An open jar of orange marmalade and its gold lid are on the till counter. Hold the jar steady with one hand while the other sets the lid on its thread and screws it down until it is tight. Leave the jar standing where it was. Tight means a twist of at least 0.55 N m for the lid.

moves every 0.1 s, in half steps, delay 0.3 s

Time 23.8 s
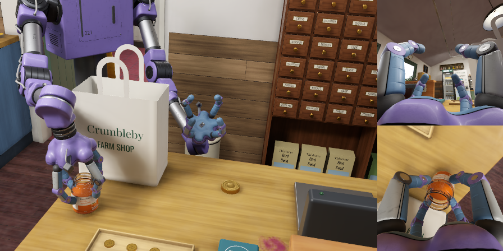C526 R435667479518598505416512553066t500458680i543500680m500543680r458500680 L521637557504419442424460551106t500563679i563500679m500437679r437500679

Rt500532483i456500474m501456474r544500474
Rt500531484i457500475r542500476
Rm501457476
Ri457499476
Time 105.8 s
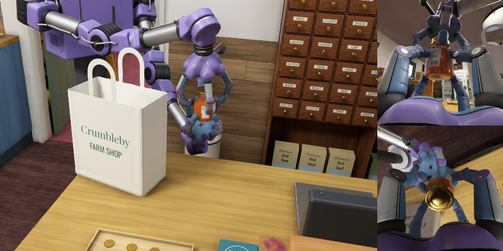C526 R520628557508598519517518403092t500444679i556500679m500556679r444500679 L520637559504419442425459553071t500545679i546501678m502454678r458499678

Rt500500499i488500500m500488500r512500500 Lt502468485i451505471
R500502500i500500499m500492500r501500500 Lt502468485
R500502500t500513495i486500494m500487494r514499494 Lt502468485i452505472
Rt500527490i469501485m500473486r530500485 Lt502468485
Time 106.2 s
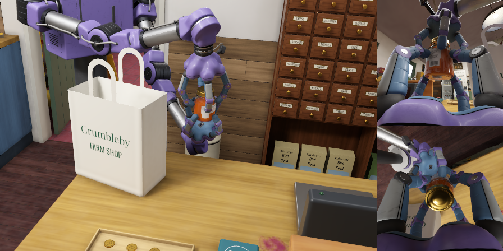C526 R521628557508598519517518403066t500457680i543500680m500543679r457501680 L520638558504419442426459552071t500544679i546500678m501454678r458500678

Rt500536483i455501475m500459475r544501475 Lt502468485i452505471m498540482
Rr543500475 Lt502467485r532500486
Ri457499476m500458476 Lt502468485i451505471
Rt500533484 Lt502468485
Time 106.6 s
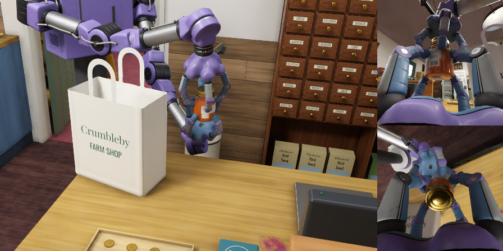C526 R521628557508598519517518403063t500458679i541501679m500541678r459501678 L520637558504419442425459552071t500544679i546500677m501454678r458500678

Rr542499476 Lt502468485
L500500500t501480492i468503486m499525491r520500493
R500498500 Lt500496499i494501498m500505499r504500499
Lt500502500i502500500m500499500r499500500
R500496500 Lt500503500i504500500m500497500r497500500
R500496500 Lt500508500i507500500m500493500r491500500
R500492500 Lt500522499i522500500m499479500r476500500
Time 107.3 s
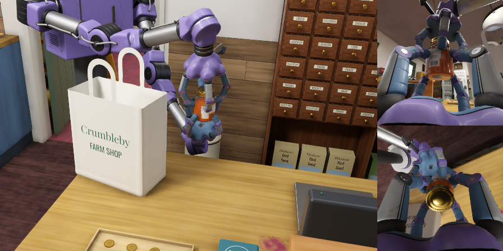C526 R521628557508598519517517403063t500458679i541501679m500541678r459501678 L520638558504419442425459552074t500546679i547500678m501452678r456500678

R500482500 Lt500521499i519500501r477500500
R501468498 Lt500513500i513500501m499487500r485500500
R498456495 Lt500503500
R497442485499498497500t500532484i457498475
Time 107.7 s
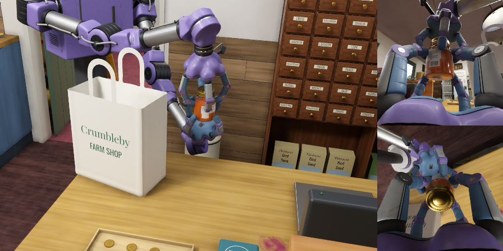C526 R521627557508598519517518403063t500459679i541501679m500541679r459501678 L520637558504419442425459553110t500565679i564500678m500436679r437500679

R496436469496496494500 Lt500499500
R491434448494494490500
R485438432490494488500
R477440417488494489500
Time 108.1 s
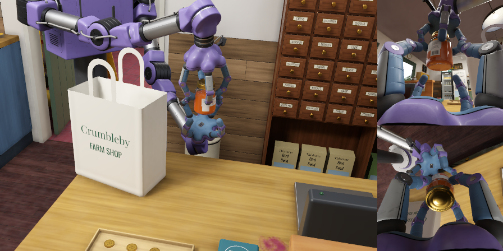C526 R520618554510598519518517403063t500458679i541500679m500541679r459501678 L520637558504419442425459553117t500568679i568500679m500432679r432500679

R473446408486498488500
R467452402485502490500
R460458401486508493500
R458462402488512492500
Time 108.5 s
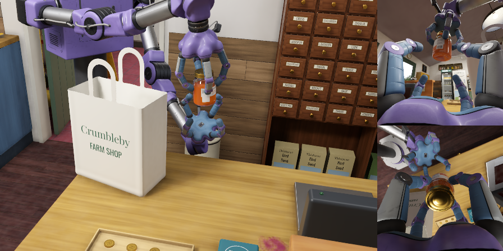C526 R517605539516598512524508403063t500458679i541500678m500541679r459501678 L520637558504419442425459553116t500568679i568500679m500432679r432500679

R451468403490516493500
R446474403492520494500
R443478404493524492500
R439486408497528489500i457497476m500458475
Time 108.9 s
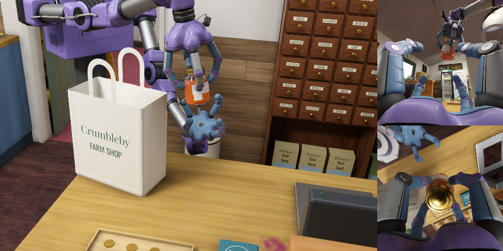C526 R507597514523597501516497401063t500458679i541500678m500541679r459501678 L520637558504419442425459553116t500568679i568500679m500432679r432500679

R434494408500530491500
R430502413503530490500
R425508417505532491500
R423524423509532491500
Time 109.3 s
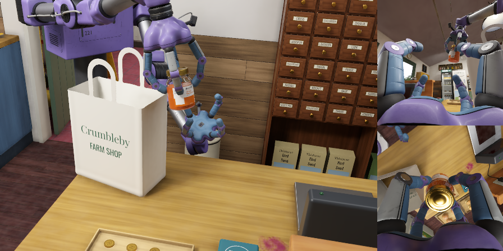C526 R496594496528596494499494400063t500458679i541500678m500540678r459501678 L520638558504419442425459553116t500568679i568500679m500432679r432500679

R421534431511532492500
R420544441513532493500
R421556448513530496500
R423566461515526497500
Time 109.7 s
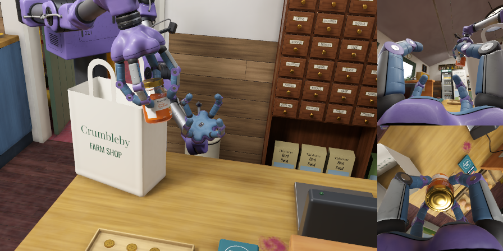C526 R477599477533594493472502404063t500458679i541500678m500540678r459501678 L520637558504419442425459553116t500568679i568500679m500432679r432500679

R426574474514524498500
R428582483513520502500
R434588493513516505500
R438590502512512506500
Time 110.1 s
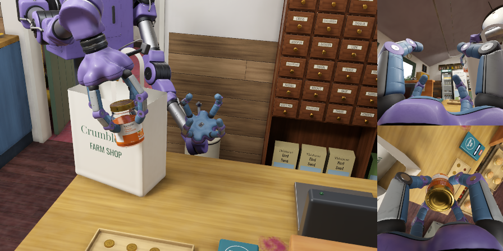C526 R463611469534594496455512411063t500458679i541500678m500540678r459501678 L520638558504419442425459553116t500568679i568500679m500432679r432500679

R443592511511506510500
R448594518508502511500
R452596525505500512500
R456596529504496513500
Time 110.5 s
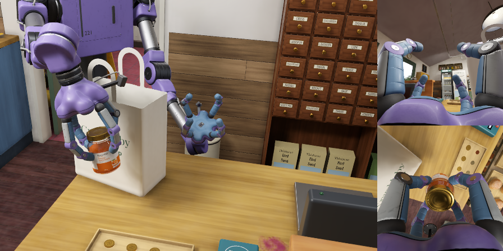C526 R447633469529596501445518419063t500458679i541500678m500540678r459501678 L520637558504419442425459553116t500568679i568500679m500432679r432500679

R464592531503492513500
R471582530499490511500
R477568527498492508500
R486548518500494504500
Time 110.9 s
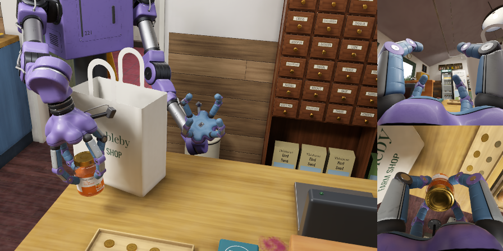C526 R438652474522598504445516418063t500458679i541500678m500540678r459501678 L520637558504419442425459553116t500568679i568500679m500432679r432500679

R494530508501496503500
R496518503
R499510502
R500504500t500532485i457496476m500458475r542498476
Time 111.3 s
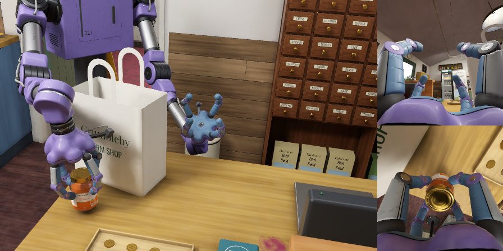C526 R434666479516599505449513415063t500458679i541500678m500540678r459501678 L520637558504419442425459553116t500568679i568500679m500432679r432500679

R500506500
hold
hold
R500506500t500520492i472498488m500473488r527499488
